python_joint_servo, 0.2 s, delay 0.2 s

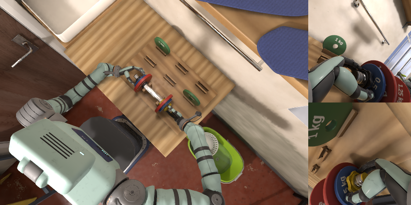R joints 62 71 -81 107 147 -37 113, 440 -122 85, 8 100 0, -7 1 -100, 57, tips 12 4 104, 18 74 106, 3 74 105. L joints 8 17 -5 97 121 -56 16, 455 102 84, -8 -100 -1, -99 8 -9, 57, tips 13 -4 105, 18 -74 105, 3 -74 105. Torso joints 239. Base. Camera 313 -148 1067, 10 10 -99, 65 -76 -1
right.servo_j([1.085, 1.242, -1.415, 1.865, 2.563, -0.644, 1.965])
right.gripper.move(0.057)
right.move_thumb(0.012, 0.004, 0.104)
right.move_index(0.018, 0.074, 0.106)
right.move_middle(0.003, 0.074, 0.105)
left.servo_j([0.147, 0.301, -0.095, 1.694, 2.104, -0.973, 0.276])
left.gripper.move(0.057)
left.move_thumb(0.013, -0.004, 0.105)
left.move_index(0.018, -0.074, 0.105)
left.move_middle(0.003, -0.074, 0.105)
torso.move(0.239)
base.move(0.000, 0.000, 0.000)

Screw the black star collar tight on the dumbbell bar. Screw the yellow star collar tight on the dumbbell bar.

right.servo_j([1.036, 1.257, -1.386, 1.915, 2.428, -0.509, 1.877])
left.servo_j([0.150, 0.385, -0.162, 1.750, 2.000, -0.883, 0.502])
left.gripper.move(0.056)
left.move_thumb(0.013, -0.005, 0.105)
left.move_index(0.018, -0.075, 0.105)
